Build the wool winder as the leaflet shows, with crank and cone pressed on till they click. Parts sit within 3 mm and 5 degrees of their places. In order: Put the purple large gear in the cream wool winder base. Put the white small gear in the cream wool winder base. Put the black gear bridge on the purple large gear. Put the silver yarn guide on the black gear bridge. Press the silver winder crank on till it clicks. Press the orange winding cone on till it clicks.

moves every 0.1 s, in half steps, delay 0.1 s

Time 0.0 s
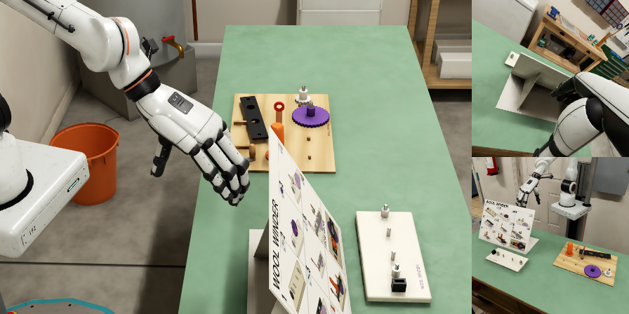C535 R479689500500600499594500466136t521485675i530648677m506649678r482650673l460647646e355591543

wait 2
R498500501i501500500m501500500r500485502l500497502
Ri503500500m502500500r501441491l502469509
Rm503500500r502418458l509424494
Ri502501500r503434425l510416453
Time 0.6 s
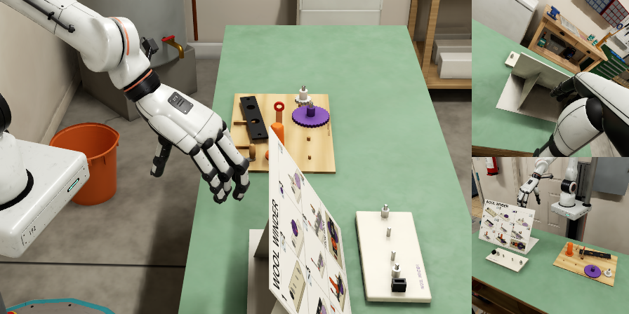C535 R479689500500600499594500466136t521485675i532648677m507649678r483603668l462622654e355591543

R499498498r502473443l505453435
Rr501495475l502490452
Rl500501485
Ri500499500r501500493l501500494
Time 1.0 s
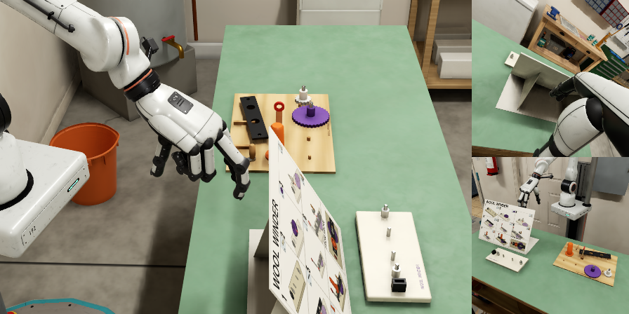C535 R479689500500600499594500466136t521484675i533648677m509649678r485556601l470555588e355591543

R500488500t500506502i500494501m500494500
R500472500t500511501i501490500m500488500
R503452497t500511501i501494499m500488500
R509434495t500511500i501496498m500488500
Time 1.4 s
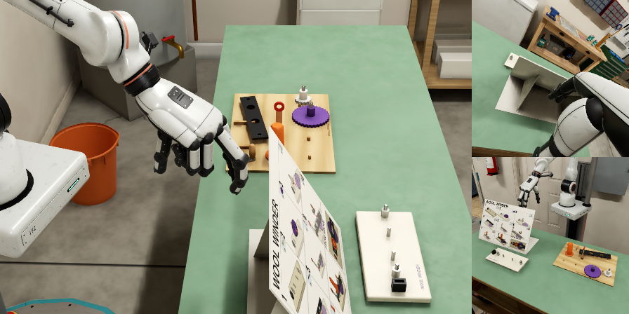C535 R479685500500600499594500466123t522493677i533636680m509640678r486557594l470555585e354591543

R519428494492498507500t500511500i500493499m500488500
R527432494482494516500t500511500i500489500m500488500
R537440491475492522500t500511500i500489500m500488500
R542446487472492523500t500511500i500488500m500488500
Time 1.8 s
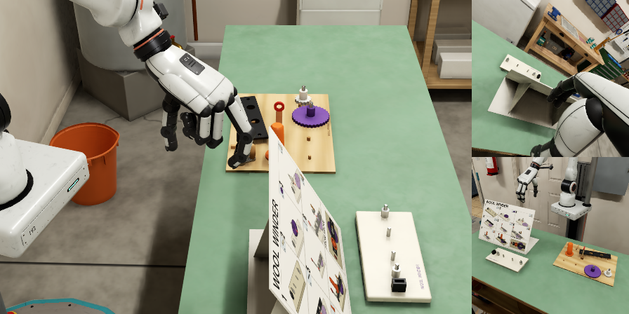C535 R483670498493599490595504468096t522507677i534626678m509624678r486557594l470555585e356591542

R547452484472492523500t500510500i500489500m500488500
R555458481472492523500t500509500i500488500m500488500
R559468480473490521500t500509500i500488500m500495500
R561474480473490521500t500509500i500495500m500495500
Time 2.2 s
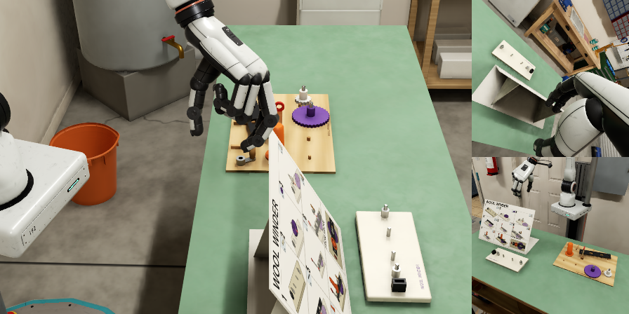C535 R493659494477592469595514472068t522520677i534610678m509608678r486557594l470555585e371590537

R562480477471492521500t500498500m500499500
R564482476471492521500t500508499i499494499m500492499r499501498l500501498
R561484475471490521500t500502500i500497500m500498500r499501500l500501500
R561484475471490521500t500501500i500499500l500500501
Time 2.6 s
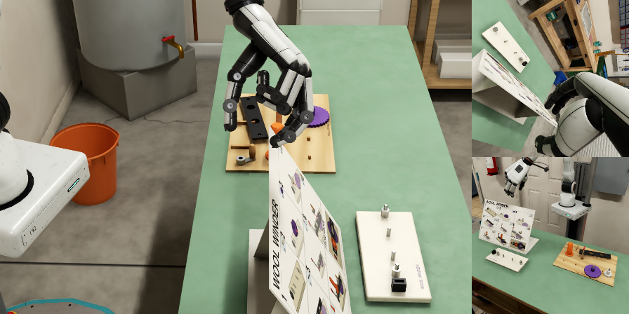C535 R507654488466580450593524474054t522527676i533603678m509602678r486557593l470556583e392594536

R556486477472492519500t500501500
R551488481476492516500
R538488482479494513500t500502500
R529490485485494511500
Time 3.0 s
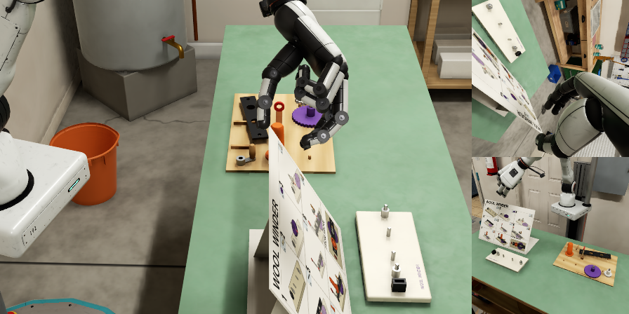C535 R518651482459564435591532473054t522529677i533604678m509604678r486557594l470556585e410602536

R518494490490496507500
hold
hold
hold
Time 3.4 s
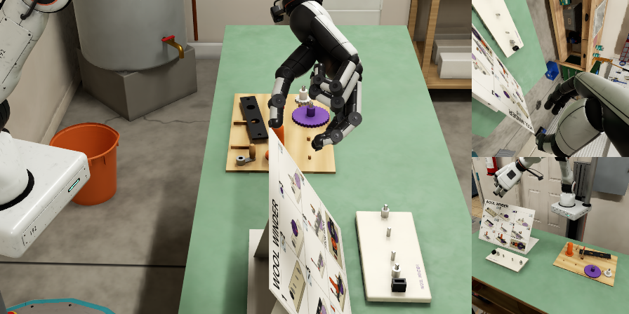C535 R522649481457557430590534473054t522529677i533604678m509604678r486557594l470556585e417607536

hold
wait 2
R495498497
hold
hold
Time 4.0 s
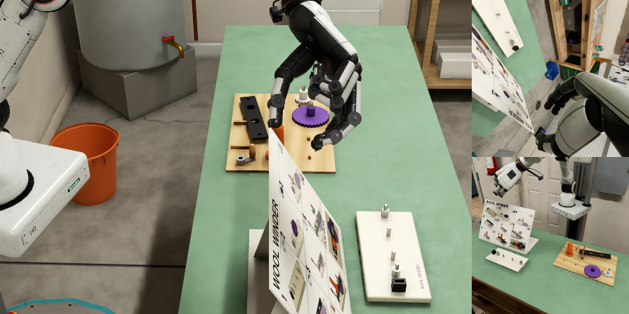C535 R522649480457557430590534473054t522529677i533604678m509604678r486557594l470556585e417607536

hold
B502504500
B506513500
R499498502 B511526500
B516539500
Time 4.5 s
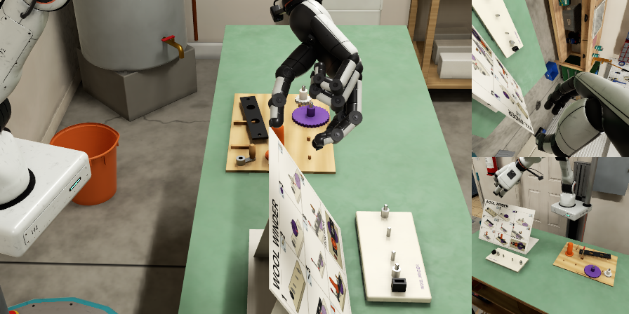C535 R523649482458558430590534473054t522529677i533604678m509604678r486557594l470556585e418607538

B520547500
B523553501
B524555501
R498498501 B523552500
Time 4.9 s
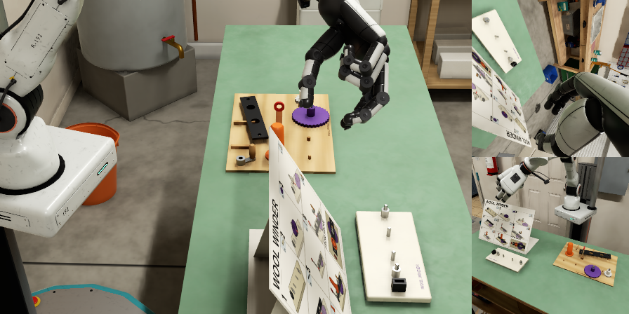C535 R538649498458558430590534473054t522529677i533604678m509604678r486557594l470556585e433607554

B521547500
B517539500
B512528500
B506516500
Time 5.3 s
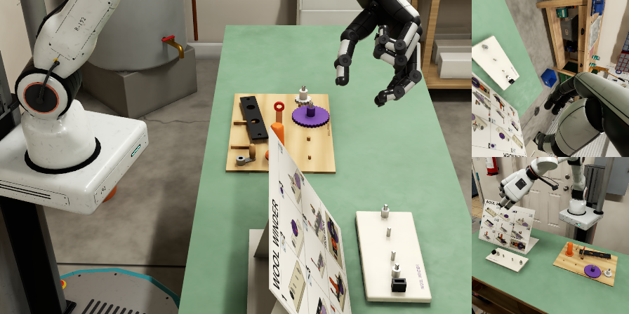C535 R554649515457557430590534473054t522529677i533604678m509604678r486557594l470556585e448607570

hold
hold
hold
hold
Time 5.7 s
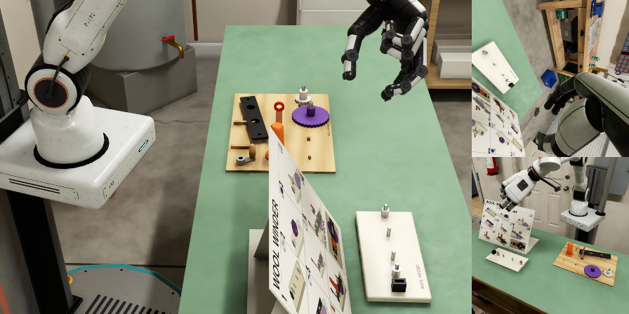C535 R556649517457557430590534473054t522529677i533604678m509604678r486557594l470556585e450606573

hold
hold
hold
R494506514503500497500t500505500i500495500m500495500
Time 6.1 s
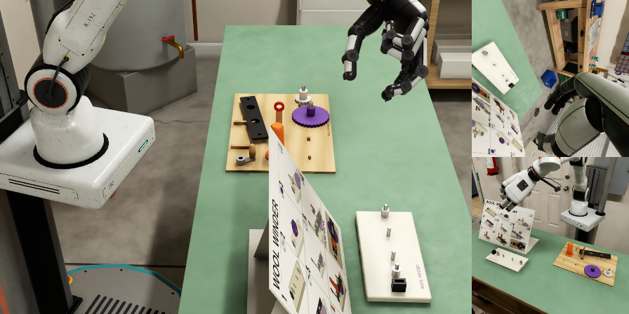C535 R556649518457557430590534473054t522529677i533604678m509604678r486557594l470556585e451607573

R493514531507502496500t500510500i500490500
R489522547508504493500t500505500i500495500m500495500
R489532560512504490500t500504500i500495500m500495500
R486540573516504489500i500498500m500499500r500500499
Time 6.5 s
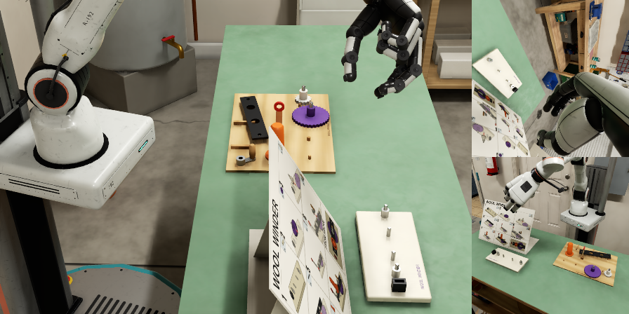C535 R555653524458562433591532473040t522537677i533596678m509599678r486557594l470556585e449605575

R484542580517504488500t501515496i499492498m500494497r500500497l501500497
R484544584517504488500t500502500i500499500m500499500r500500499l501500500
R484546586517506487500t500510498i500495499m500494499r500500498l500500498
R484546584519506486500t499494502i501503501m500501502r500500501l500500501
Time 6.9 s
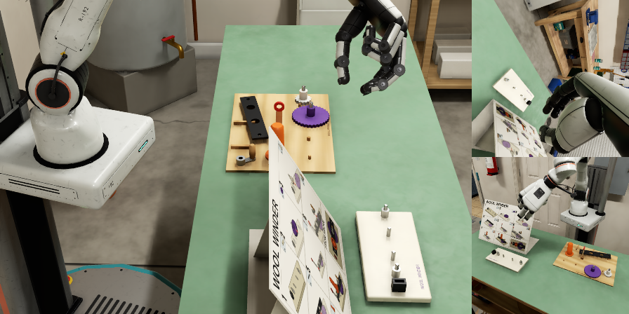C535 R553663542462572442593527474026t522545675i533591677m509594676r486557592l470556583e443602578

R483546582519504488500m500501501
R483544582519504488500
R483546582519506486500t500497500
R481546583519506486500
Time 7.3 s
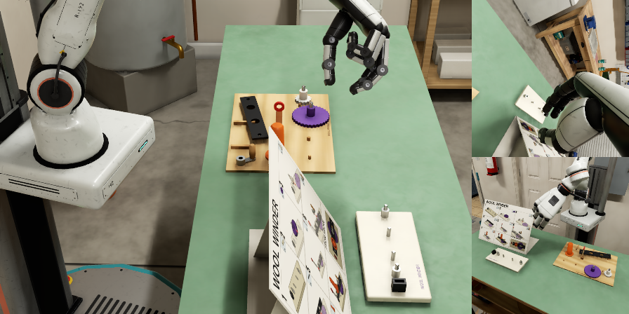C535 R551674561468582453594522474033t521540677i534594678m509594678r486557593l470556584e437599581

R482546585519506488500
R483544582517504488500
R483546582517504487500
R483548582519506486500
